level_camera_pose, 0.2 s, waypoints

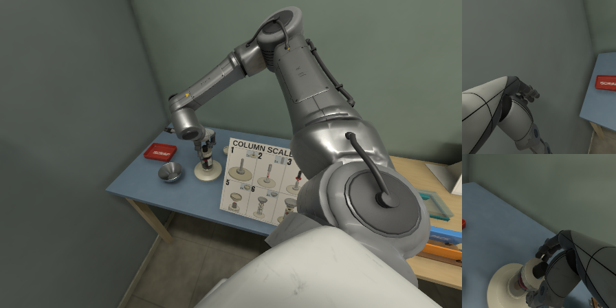R -114 472 506, -2 100 0, 36 1 93, 65, tips 12 10 134, 25 91 135, 7 92 135, -11 43 71. L -532 140 240, 0 100 0, 64 0 -77, 104, tips 9 10 133, 25 -112 135, 6 -113 135, -11 -113 131. Base. Head -39 44. Camera 613, 0 70 72, 100 0 0
R471618376498600500536501593065t500500500i500500500m500500500r500500500 L367535310500600500564500423104t500500500i500500500m500500500r500500500 B500500500 E500500

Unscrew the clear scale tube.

R472618376500600500577500564065
